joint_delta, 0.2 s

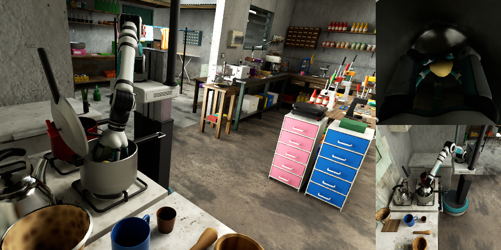R joints -50 51 81 -20 39 -126, 535 479 74, 27 -1 -96, -95 -18 -27, 43, tips 0 -24 146, 31 -10 146, 18 28 146, -20 25 146, -23 -7 146. Torso joints 814. Camera 904 1141 552, -72 -59 -37, -66 75 9

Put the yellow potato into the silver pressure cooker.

R500511499495488507485t500515493i479508490m486482490r516483489l518506491
